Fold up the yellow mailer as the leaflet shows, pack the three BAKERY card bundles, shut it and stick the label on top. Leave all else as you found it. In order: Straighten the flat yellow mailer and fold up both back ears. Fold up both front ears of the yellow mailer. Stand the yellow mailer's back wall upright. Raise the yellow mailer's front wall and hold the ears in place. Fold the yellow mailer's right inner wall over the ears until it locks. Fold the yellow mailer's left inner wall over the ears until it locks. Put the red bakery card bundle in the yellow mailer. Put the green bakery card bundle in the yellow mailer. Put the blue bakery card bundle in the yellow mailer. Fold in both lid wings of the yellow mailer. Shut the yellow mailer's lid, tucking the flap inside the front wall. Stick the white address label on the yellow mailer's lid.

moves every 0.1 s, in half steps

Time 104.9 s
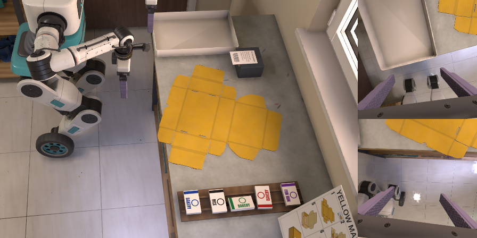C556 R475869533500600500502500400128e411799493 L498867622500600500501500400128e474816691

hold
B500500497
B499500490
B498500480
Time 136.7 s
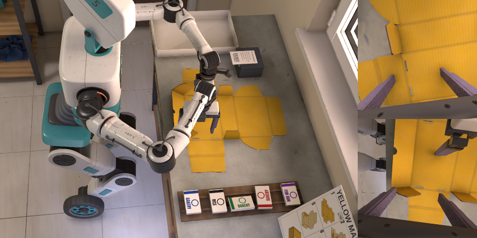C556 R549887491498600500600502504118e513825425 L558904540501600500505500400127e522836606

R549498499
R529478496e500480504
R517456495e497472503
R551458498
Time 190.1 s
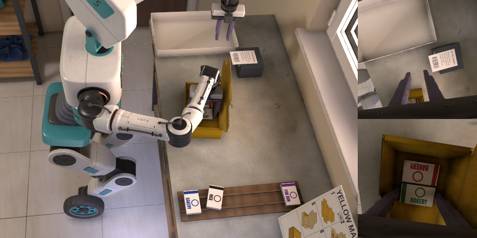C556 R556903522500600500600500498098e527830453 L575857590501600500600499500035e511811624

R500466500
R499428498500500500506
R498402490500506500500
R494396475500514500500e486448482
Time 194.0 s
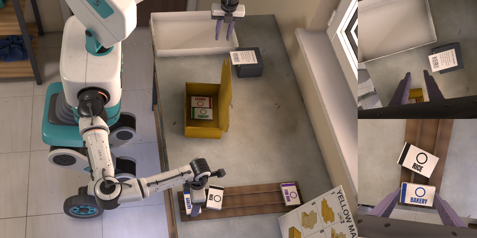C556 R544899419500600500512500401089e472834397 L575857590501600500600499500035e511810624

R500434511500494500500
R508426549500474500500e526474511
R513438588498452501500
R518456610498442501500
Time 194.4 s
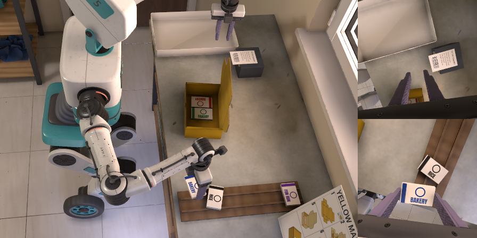C556 R546884433500600499537499407089e478830399 L575857590501600500600499500035e511811624

R518474619501440502500
R517480623503442501500
R517482623502442499500
R516486624502440499500e571476550
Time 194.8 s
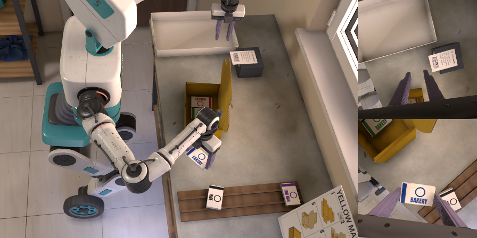C556 R549880460500600499574499433089e494825407 L575857590501600500600499500035e511811624

R514490625502440499500e573474560
R511496623500442500500e571480565
R511502623502442499500e571488574
R516506624502442499500e567492580
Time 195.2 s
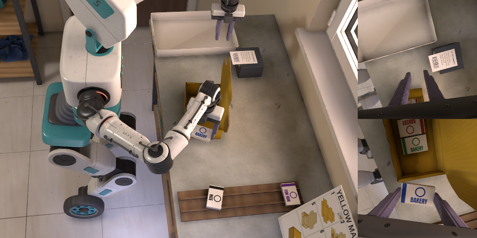C556 R552880487500600499596500472089e510820422 L575857590501600500600499500035e511811624

R522506619502444499500e560492585
R524506596502460499500
R521506569502478499500
R514502538502490499500
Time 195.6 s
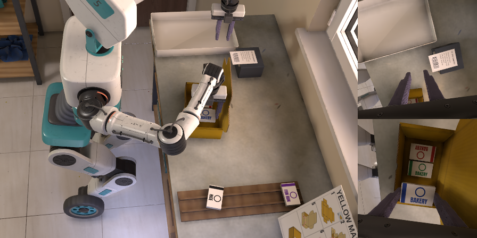C556 R556881506500600500600500498089e520820439 L575857590501600500600499499035e511811624

hold
R500500500
hold
R499506498
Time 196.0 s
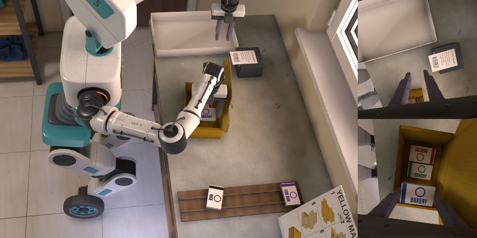C556 R556881507500600500600500499089e521820441 L575857590501600500600499499035e511811624

R501530497
R502558499
R500570500
R500566500
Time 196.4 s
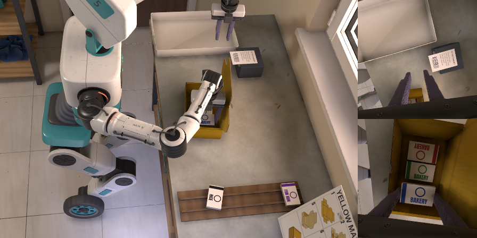C556 R556894507500600500600500499089e522825440 L575857590501600500600499500035e511811624

R500556500e501518497
R500544500
R500528500
R500518500500500500510
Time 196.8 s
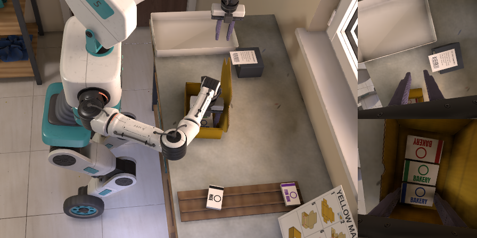C556 R556902507500600500600500499089e522829440 L575857590501600500600499500035e511811624

R500510500500500500509
R500504500
hold
hold
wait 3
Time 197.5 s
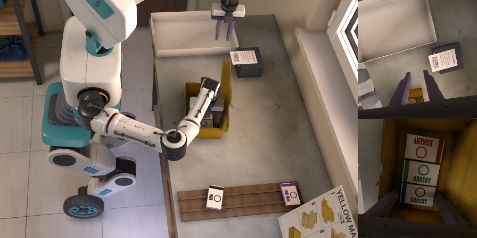C556 R556903507500600500600500499098e522829440 L575857590501600500600499500035e511811624

R500466500 L504500464499500503500
R499430498500500500460 L507500425500500504500
R499404492500500500460 L507500410502502504500
R495394483500500500460 L507500419500502504500
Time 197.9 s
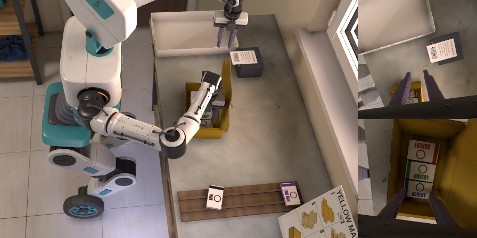C556 R556893506500600500600500499066e521824439 L576857579499600500600501499035e515810613

R485402454500500500478e473454466 L505502450
R478424422499500503500
R479446400
R489460392
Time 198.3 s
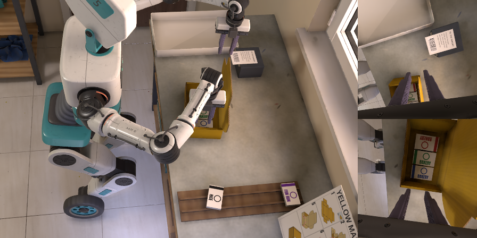C556 R553874494500600500600500498040e513818428 L577857570497600500600503499035e517810607

R516462393499500503500
R544458405500500504500e481490482
R575454436e510480519
R592454470e535474552
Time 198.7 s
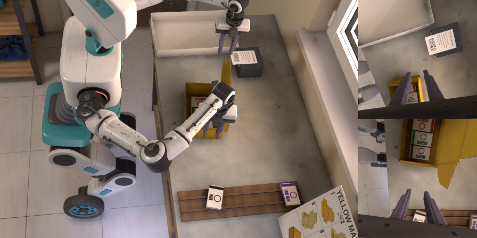C556 R559864472498600501600502498036e509816423 L577857570497600500600503499035e517810608

R584464499
R565472514497500499500
R536486513
hold
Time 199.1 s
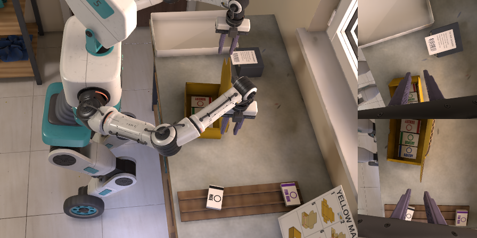C556 R575857472497600500600503499036e516812435 L577857570497600500600503499035e517810608

hold
hold
R503500501500500500500
hold
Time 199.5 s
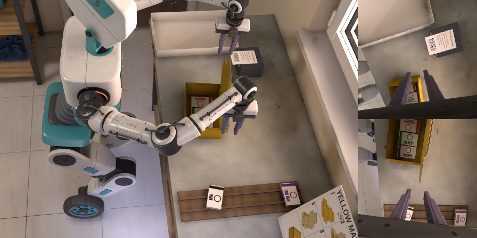C556 R575857472497600500600503499036e516812435 L577857570497600500600503499035e517810608

R501502517 L500500485
R498504546 L497502458
R499504570 L497504436
R502506575 L497506427
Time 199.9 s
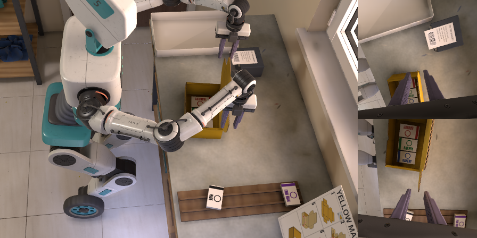C556 R575857481497600500600503499036e518812440 L577857562497600500600503499035e518810602

R502506562500500500464 L498506438502500499465
R501502539e508492525 L499504461
R501500517 L499500483
R501500506
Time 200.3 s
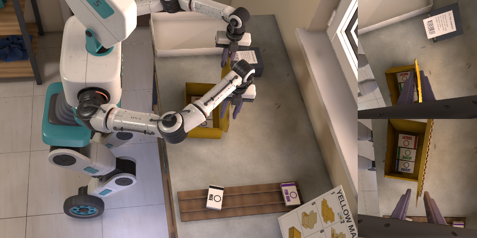C556 R575858490497600500600503499036e521811446 L577858553497600501600503499004e519810594

R502502504500510500500 L502500499499490498500
R505500507500530500500 L506500504500472500500
R507500510497552499500 L508500508500448500500
R504500514497574499500 L505500507500426500500
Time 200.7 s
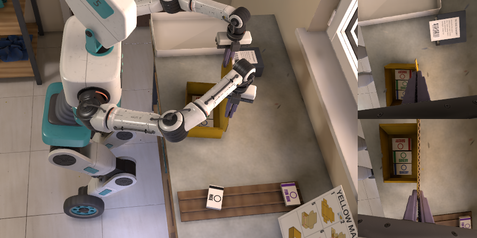C556 R576858492497600500598503483005e521811447 L577858553497600501599503514002e519810593

R501500517497590499500e501490513 L502500504502410499500
R502500519498598501500e503488518 L503500501502402499500
R505500522498600501500e502490521 L504500498502400499500
R506500524497602499500e506490524 L507500495502398499500
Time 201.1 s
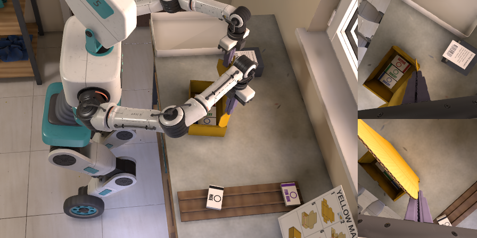C556 R577858496497600500558501419002e522809451 L578858554497600500561501579002e518810593

R504500524498596494500e498490510 L504500494499402494500
R498502525501586487500e490488487 L498502496498412486500
R488506523503566477500 L491506499496434476500
R482510514503538471500 L484508503496464469500e477476590
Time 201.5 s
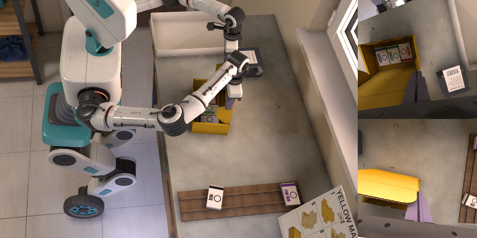C556 R576858501508600499499499400002e520807448 L577859553508600500503500600002e517808602

R478512509501518467500 L478510505497482467500
R477516508502510464500 L477514508497488462500
R475522506502506458500 L473520509499494457500
R470528506499502452500 L470526511499498452500
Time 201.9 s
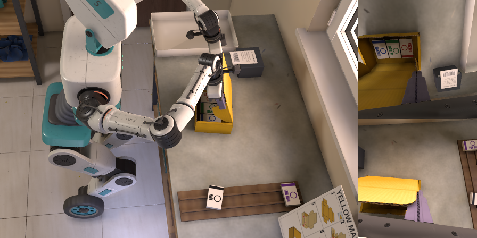C556 R571862503537593499490503401002e514806436 L572862554536593499494503600002e510804620

R468536507497500447500 L471534512501500445500
R470546506495500441500 L471544514502500438500
R475554506496498439500 L476550515504500438500
R481556506494498440500e538530538 L482552514502500438500e522524484
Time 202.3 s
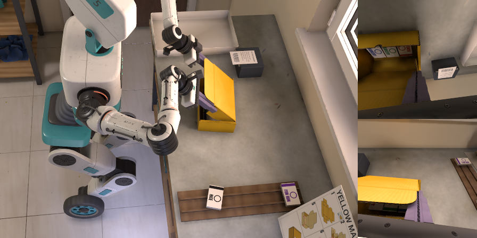C556 R565871505574568498494504400002e513809433 L566871557574568499497505600002e506805629

R487554505494498444500e553544562 L488552512502500443500e537532458
R488550503496498450500e555560572 L491548508504500448500e549550442
R488540498497500462500e542556563 L492536501503500462500e544544436
R493524499495500478500 L493520499503500477500e525504437
